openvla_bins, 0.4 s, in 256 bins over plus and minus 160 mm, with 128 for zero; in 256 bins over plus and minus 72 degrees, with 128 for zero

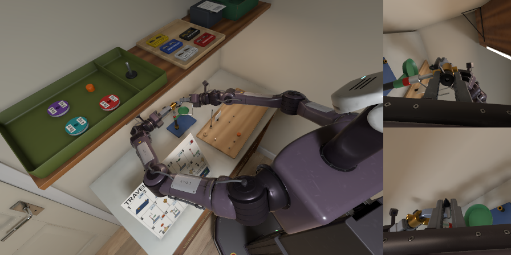R -52 -161 1066, -87 -2 49, 49 -3 87, 12. L -131 -100 1006, 66 -63 41, 23 -36 -91, 24. Base. Camera 988, -5 -58 -81

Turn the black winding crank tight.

128 128 128 128 128 128 1 128 128 127 164 94 150 90 128 128 128
